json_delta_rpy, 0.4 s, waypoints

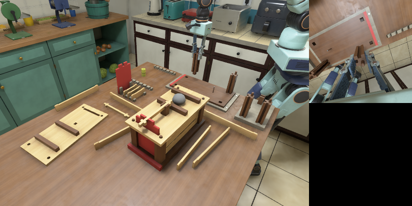R 549 107 189, -1 0 -100, 77 -64 -1, 29. Base. Camera 635 1175 625, 12 -79 -60, -99 -15 0

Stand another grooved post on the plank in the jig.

{"arm": {"position": {"x": 40.1, "y": -33.1, "z": -28.8}, "rotation": {"roll": -0.2, "pitch": -0.4, "yaw": 8.6}, "grip": 0.00}, "base": {"forward": -0.2, "left": 0.1, "turn_left": 0.0}}
